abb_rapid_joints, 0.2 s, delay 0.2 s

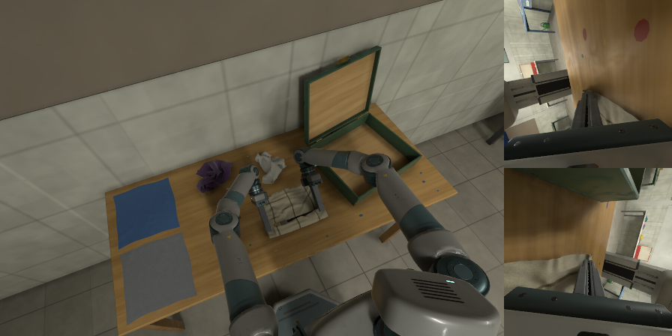R joints 73 19 -108 53 122 -109 -57, 512 -206 21, -84 0 -55, -55 0 84, 2. L joints 69 4 -99 42 119 -112 -49, 515 57 23, -84 0 -55, 55 0 -84, 2. Torso joints 742. Base. Camera 139 231 1168, 52 -16 -84, -36 -93 -4
T_ROB_R: MoveAbsJ [73.2,19.5,-108.3,53.1,122.4,-109.2,-56.9], vmax, fine, tool0;
T_ROB_R: g_MoveTo 2.1;
T_ROB_L: MoveAbsJ [69.2,3.8,-99.2,41.5,119.5,-112.0,-49.5], vmax, fine, tool0;
T_ROB_L: g_MoveTo 1.8;
Set_torso [741.7];
Set_base [0.0,0.0,0.0];

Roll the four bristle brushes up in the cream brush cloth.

T_ROB_R: MoveAbsJ [73.4,19.9,-108.2,53.9,122.6,-109.2,-56.5], vmax, fine, tool0;
T_ROB_R: g_MoveTo 14.2;
T_ROB_L: MoveAbsJ [69.2,3.9,-99.0,41.8,119.8,-112.4,-49.2], vmax, fine, tool0;
T_ROB_L: g_MoveTo 13.8;
Set_base [-0.1,0.0,0.0];
